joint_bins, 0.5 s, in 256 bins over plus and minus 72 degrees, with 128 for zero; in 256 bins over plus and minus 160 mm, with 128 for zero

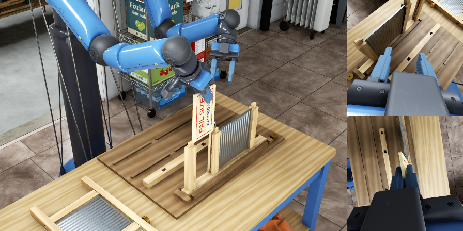R joints 3 50 65 35 -110 -75, 693 -124 357, 4 53 -85, 100 -7 0, 8. L joints 4 14 105 43 -92 -52, 582 100 280, 37 -65 -66, -87 -49 0, 50. Torso joints 745. Base. Camera 1381 -1019 1055, -56 61 -56, 74 67 -1

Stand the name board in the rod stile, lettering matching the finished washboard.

128 126 126 127 132 126 0 128 128 128 128 128 128 136 128 128 128 128
